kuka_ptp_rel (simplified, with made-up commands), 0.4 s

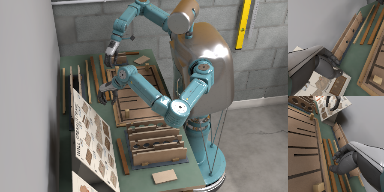R joints 122 58 -104 121 88 -52 21, 491 -169 110, 0 0 -100, 71 70 0, 20, tips 15 29 125, 21 64 125, 4 65 125. L joints 95 55 -65 110 76 -76 28, 551 217 144, -1 -1 -100, -90 43 0, 21, tips 15 -29 124, 21 -65 125, 4 -65 126. Torso joints 216. Base. Camera 631 1549 1197, -15 -78 -61, -98 18 1

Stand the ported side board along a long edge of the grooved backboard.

R: PTP_REL {A1 -0.66, A2 -10.44, A3 -0.90, A4 -12.01, A5 -7.17, A6 -2.43, A7 16.11}
L: PTP_REL {A1 1.79, A2 -18.63, A3 -4.82, A4 -16.88, A5 -13.07, A6 -3.40, A7 13.82}
L: GRIP(20.7)
